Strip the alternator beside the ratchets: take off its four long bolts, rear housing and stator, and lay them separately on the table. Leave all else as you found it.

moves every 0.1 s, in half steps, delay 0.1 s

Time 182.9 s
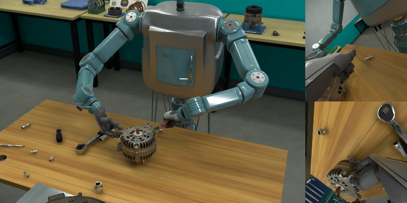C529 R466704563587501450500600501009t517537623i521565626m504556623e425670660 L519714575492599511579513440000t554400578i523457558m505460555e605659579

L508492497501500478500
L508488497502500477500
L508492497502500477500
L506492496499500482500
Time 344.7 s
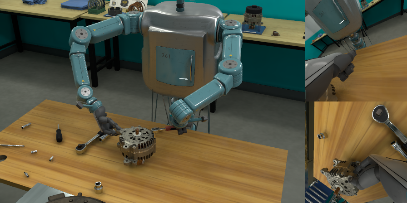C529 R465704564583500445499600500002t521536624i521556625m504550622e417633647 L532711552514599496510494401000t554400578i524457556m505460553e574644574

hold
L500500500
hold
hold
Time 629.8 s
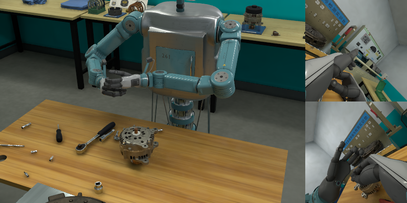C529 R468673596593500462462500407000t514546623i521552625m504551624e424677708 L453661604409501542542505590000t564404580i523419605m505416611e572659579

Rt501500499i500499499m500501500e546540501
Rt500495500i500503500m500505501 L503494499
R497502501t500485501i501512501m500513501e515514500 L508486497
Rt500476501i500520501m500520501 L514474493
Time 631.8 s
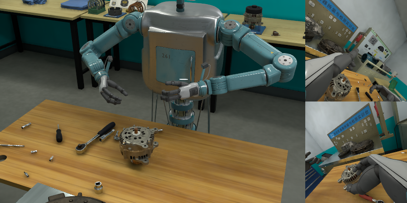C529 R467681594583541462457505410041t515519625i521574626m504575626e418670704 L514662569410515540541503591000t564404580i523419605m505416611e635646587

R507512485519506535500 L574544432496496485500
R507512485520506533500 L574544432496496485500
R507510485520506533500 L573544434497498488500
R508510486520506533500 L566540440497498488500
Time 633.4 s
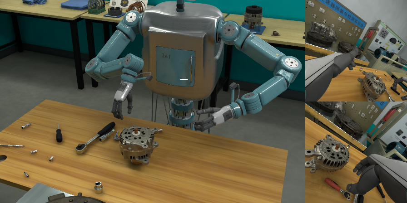C529 R470697583504600498439501421041t515519625i521574626m504575626e433674652 L542679544413534535538500593000t564404580i523419605m505416611e644653600

R503576499504500506500
R500566500e503516519
R500548500e500508515
R500526500
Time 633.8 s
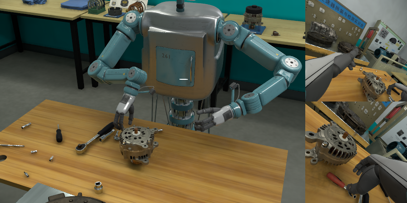C529 R470711583500600501438500421041t515519625i521574626m504575626e436677654 L542679544413534535538500593000t564404580i523419605m505416611e644653600

hold
hold
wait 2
R500508500
R501520498
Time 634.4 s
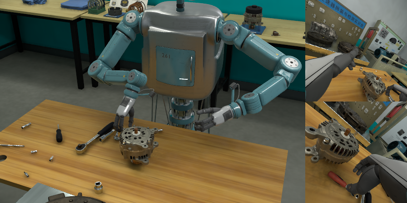C529 R470713583500600500439500421041t515519625i521574626m504575626e436678655 L542679544413534535538500593000t564404580i523419605m505416611e644653600

R501536498
R501546498
R501554498500498500500
R501554498
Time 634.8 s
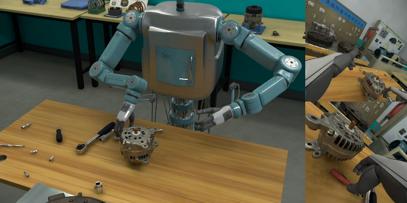C529 R470721582500600500439500421041t515519625i521574626m504575626e437680657 L542679544413534535538500593000t564404580i523419605m505416611e644653600

R503548499
R501536498
R500526500
R500516500e497500501
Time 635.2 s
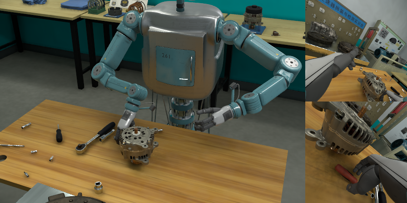C529 R471731582500600501439501421041t515519625i521574626m504575626e439683659 L542679544413534535538500593000t564404580i523419605m505416611e644653600

hold
hold
hold
Rt500504500i500496500m500497500
Rt500506500i500494500m500494500
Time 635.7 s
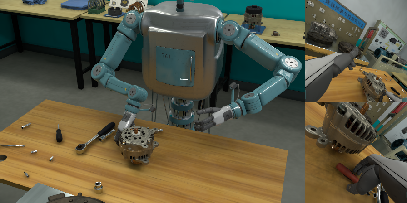C529 R471732582500600500439500421040t515519625i521574626m504574626e439683659 L542679544413534535538500593000t564404580i523419605m505416611e644653600

Ri500494500
Rt500506500i500494500m500494500
Rt500505500i500494500m500494500
Rt500506500i500494500m500494500
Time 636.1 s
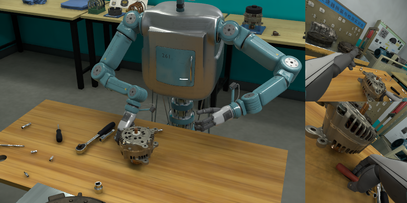C529 R471732582500600500439500421026t515526625i521566626m504567626e439683659 L542679544413534535538500593000t564404580i523419605m505416611e644653600

Rt500505500i500493500m500494500
Rt500505500i500493500m500494500
Rt500501499i500499499m500494499
Rt501512496i499492497m500497498
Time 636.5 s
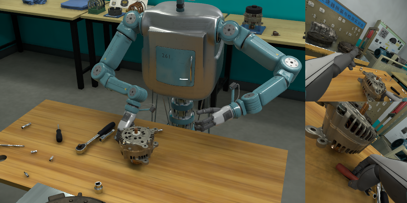C529 R471732582500600500439500421017t515529625i521561627m504561626e439683659 L542679544413534535538500593000t564404580i523419605m505416611e644653600

Rt502523492i499486495m500495497
Rt503531488i499481492m501493496
Rm501492496
Ri498481492m501491496
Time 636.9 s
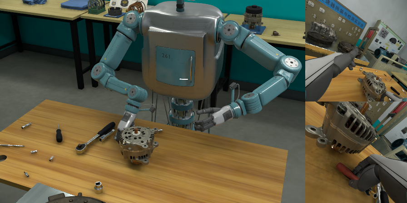C529 R471732582500600500439500421013t515532624i522559626m504561625e439683659 L542679544413534535538500593000t564404580i523419605m505416611e644653600

hold
hold
hold
hold
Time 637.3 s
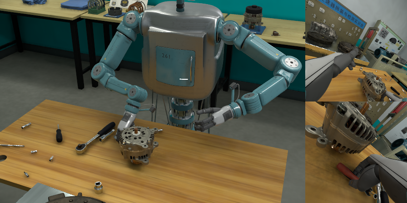C529 R471732582500600500439500421013t515532624i520559625m505560625e439683659 L542679544413534535538500593000t564404580i523419605m505416611e644653600

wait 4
R500492500
R499482502
R494464504
R486450507
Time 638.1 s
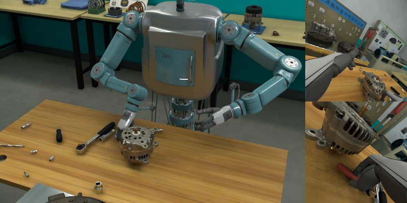C529 R471729582500600500439500421013t515532624i520559625m505560625e438682659 L542679544413534535538500593000t564404580i523419605m505416611e644653600

R471438511500502500500
R453432516500504500500
R434440525500510500500e453470523
R421456530500518500500e453472531
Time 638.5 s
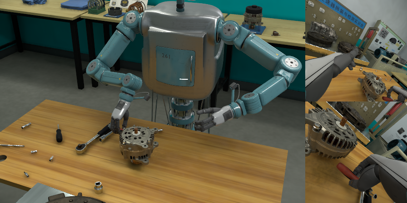C529 R463716585500600500437500422013t515532624i520559625m505560625e433679660 L542679544413534535538500593000t564404580i523419605m505416611e644653600

R410476534500528500500e459478538
R403490535500534500500e466484542
R400498536502538501500e470486543
R400500536502540501500e473484540
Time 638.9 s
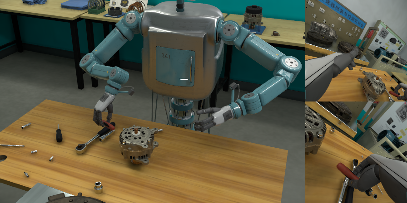C529 R444712592500600500423500437013t515532624i520559625m505560625e424674668 L542679544413534535538500593000t564404580i523419605m505416611e644653600

R400502536500540500500e474482539
R398502537500538500500
R398502537502538501500
R400500536502538501500
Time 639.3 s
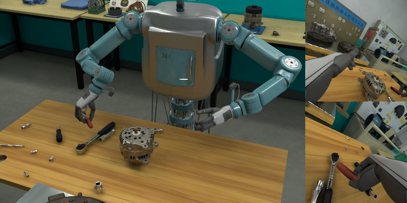C529 R422712600501600500408501461013t515532624i520559625m505560625e418670677 L542679544413534535538500593000t564404580i523419605m505416611e644653600

R400500536499540502500
R400500536499540502500
R398500537500538500500e486478518
R399500536500538500500e486478511
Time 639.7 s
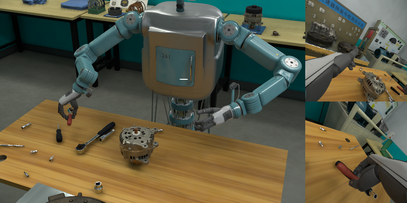C529 R401713607500600500401500489013t515532624i520559625m505560625e415667683 L542679544413534535538500593000t564404580i523419605m505416611e644653600

R399498536499538502500e489482506
R400500536501540503500
R400500538502540501500
R402500537500538500500
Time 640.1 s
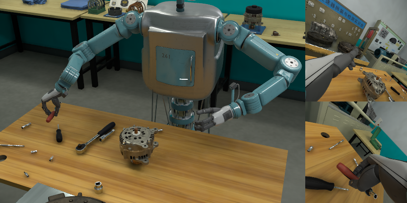C529 R379713615500600500402500518013t515532624i520559625m505560625e412663684 L542679544413534535538500593000t564404580i523419605m505416611e644653600

R408500533499534502500
R419500529501530503500
R440498521501522503500 L500500500
R462498511500514500500
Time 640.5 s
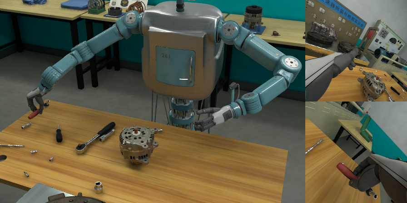C529 R361713622500600500409500541013t515532624i520559625m505560625e412662680 L542679544413534535538500593000t564404580i523419605m505416611e644653600

R482500505500508500500
hold
hold
hold
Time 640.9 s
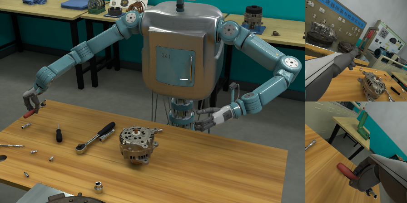C529 R357713623501600500411500546013t515532624i520559625m505560625e412661677 L542679544413534535538500593000t564404580i523419605m505416611e644653600

R500504500
R500512500
R500524500
R500534500
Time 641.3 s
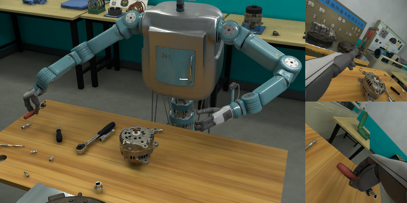C529 R357715623500600500411500546013t515532624i520559625m505560625e412661677 L542679544413534535538500593000t564404580i523419605m505416611e644653600

R502542501
R500546500
R500544500
R500538500
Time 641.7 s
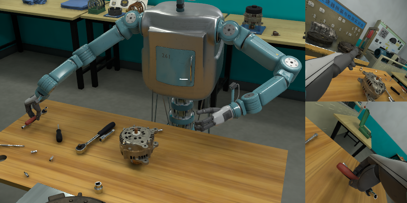C529 R357724623500600500411500546013t515532624i520559625m505560625e414664676 L542679544413534535538500593000t564404580i523419605m505416611e644653600

R500526500
R500518500
R500508500
hold
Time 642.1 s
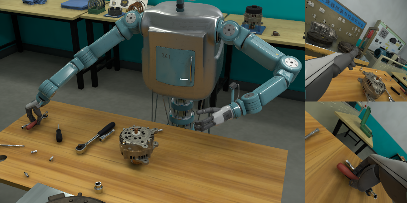C529 R357730623500600500411500546013t515532624i520559625m505560625e416666674 L542679544413534535538500593000t564404580i523419605m505416611e644653600

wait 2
R500502500
R500506500
R500508500
R500508500
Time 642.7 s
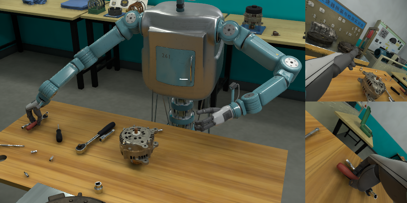C529 R357730623500600500411500546013t515532624i520559625m505560625e417667673 L542679544413534535538500593000t564404580i523419605m505416611e644653600

R502510501
R503510499
R500508500
R500498500
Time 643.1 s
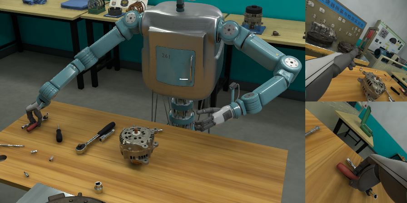C529 R357732623500600500411500546013t515532624i520559625m505560625e417667673 L542679544413534535538500593000t564404580i523419605m505416611e644653600

hold
hold
hold
R500500500
hold
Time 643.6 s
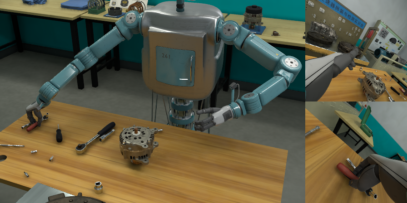C529 R357732623500600500411500546013t515532624i520559625m505560625e417667673 L542679544413534535538500593000t564404580i523419605m505416611e644653600

Rt502518494i501488496m499495498
Rt500503500i500498500m500499500
Rt500499500i499501500m500501500
Rt500499500i499502500m501501500
Rt500499499m500502499
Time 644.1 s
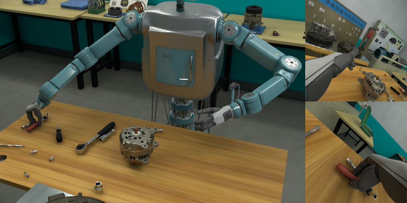C529 R357732623500600500411500546016t514529625i520560626m504561625e417667673 L542679544413534535538500593000t564404580i523419605m505416611e644653600

Rt500499500i500503500m500503500
Rt501494500i500509500m500507500
Rt501492499i501512499m500508500
Rt501495500i501511499
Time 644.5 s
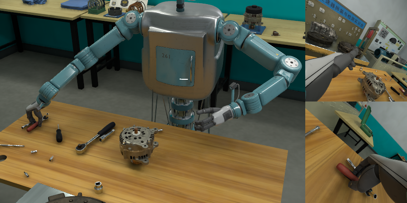C529 R357732623500600500411500546023t514527625i520564626m504565625e417667673 L542679544413534535538500593000t564404580i523419605m505416611e644653600

Rt500498500i501504500
Ri501499500
Rm500501500
Ri500498500
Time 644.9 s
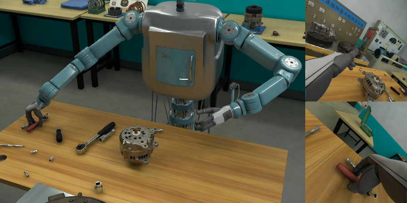C529 R357732623500600500411500546035t515522624i521573625m504571625e417667673 L542679544413534535538500593000t564404580i523419605m505416611e644653600

hold
R501496498
R501488498
R500474500
R502456501500498500500
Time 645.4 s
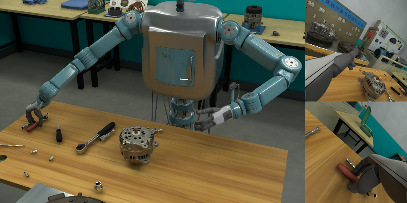C529 R357731623500600500411500546035t515522624i521571625m504571625e417667673 L542679544413534535538500593000t564404580i523419605m505416611e644653600

R508440497500494500500
R516426494500486500500
R526418490500478500500
R534416487500472500500
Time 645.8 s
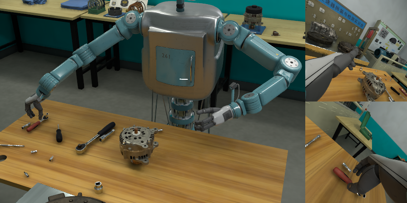C529 R359719622500600500409500541035t515522624i521571625m504571625e414664678 L542679544413534535538500593000t564404580i523419605m505416611e644653600

R534426487500472500500
R526446490500478500500
R517468492501486498500
R508486497
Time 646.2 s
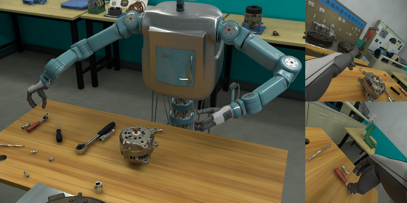C529 R366704620499600500403499523035t515522624i521571625m504571625e410660685 L542679544413534535538500593000t564404580i523419605m505416611e644653600

hold
hold
hold
Rt500498500i500504501m500498499
Rt500489502i499514503m500485490
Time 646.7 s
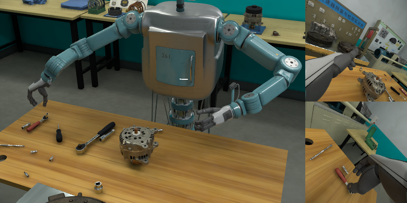C529 R367702620500600500402500521035t515522624i521571625m504571625e410659685 L542679544413534535538500593000t564404580i523419605m505416611e644653600

Rt500477501i496525501m501476474
Rt500471498i495528497m501478462
Rt501477497i496520496m502487466
Rt500487497m501496480
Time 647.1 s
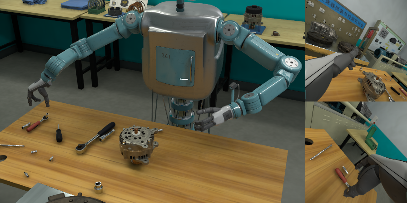C529 R367702619500600500402500521056t515501626i518596627m505547598e410659685 L542679544413534535538500593000t564404580i523419605m505416611e644653600

Ri499503499m500498491
Rm500500494
Rt500499500
Lt502502501i500500502
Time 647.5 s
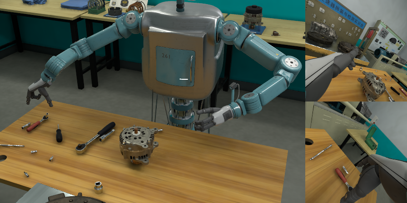C529 R367702619500600500402500521071t515488623i515606624m506543577e410659685 L542679544413534535538500593000t564404580i523419605m505416611e644653600

Rm500500499 Lt511518512i499495510m499509497
Lt508549531i496486518m499521491
Lt483577542i494479516m501534475
Lt448586531i494483507m502531469
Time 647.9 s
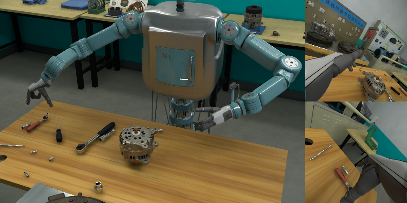C529 R367702619500600500402500521072t515488623i515606624m506544575e410659685 L542679544413534535538500593000t574423593i522412617m504426607e644653600

Lt448559515i496492500m502518476
Lt466535500m501506488
Lm500502495
Lt492507498
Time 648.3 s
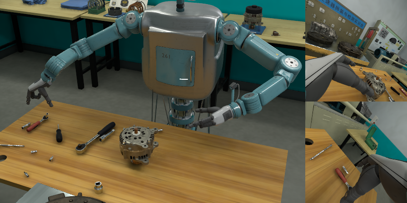C529 R367702619500600500402500521072t515488623i515606624m506543574e410659685 L542679544413534535538500593063t523505625i515399625m506456577e644653600

hold
R506498496499498502500t500505501i500495501 L494504499500502500500t496493501i500504500
R518494490500494500500t500511502i500489502e497494501 L480508500501504503500t499489501i500510500
R535486481500488500500t500512501i500487501 L461516500503508503500t500489501i500509500
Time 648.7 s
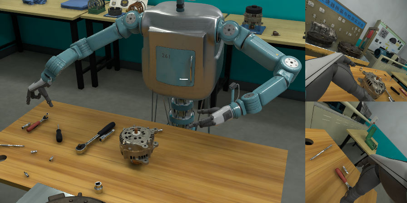C529 R367702619500600500402500520070t515489623i515604624m506543574e410659685 L542680544413534536538500592067t516511624i515401626m506457575e643654599

R555476470500480500500t500511499i500487494 L440528497504512506500t500490499i500505498
R575472459500474500500t500510494i500488490 L425534497503516508500t500490493i500507490
R585466453500470500500t500511487i501488483 L420536497503518508500t499488485i500511483
R590462451500468500500t501511484i501490488 L431530497502514505500t500489484i501510484
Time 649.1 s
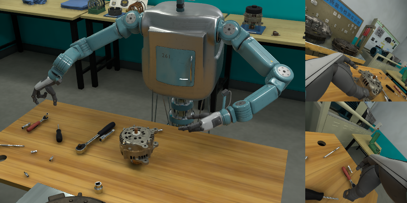C529 R378698613499600500400499507045t515505623i515585620m506543574e410659684 L530685544415530544546500589045t516495623i515413624m506457575e633663595

R594462448501466498500t501509488i501490493 L452522500503510503500t501490489i501509491
R595462449501466498500t501511493i501490498e507502459 L473512501t501488494i501510497
R595462450501466498500t500510497i501489499e509500456 L489504500t501490498i501510500
R595464450500466500500t501511499i501495500e513500451 L498500499500500500500t501490499i501505500
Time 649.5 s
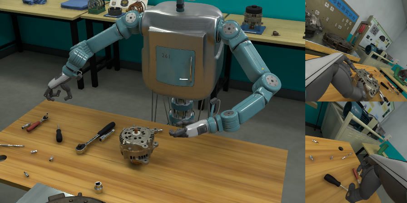C529 R398689603499600500401499483025t517518607i517572608m506543574e412660677 L519689544418526551553500585024t516481607i516427608m506457575e621669591

R594464448500466500500t501508500i501495500 Li501505500
R594470448501468498500 Lt500499499i501507497m500500499
R595480449501468498500t500501500i500499500 Lt500505500i500502500m500499500
R595492449500466500500t499499498i500495498m500500499 Lt500500501
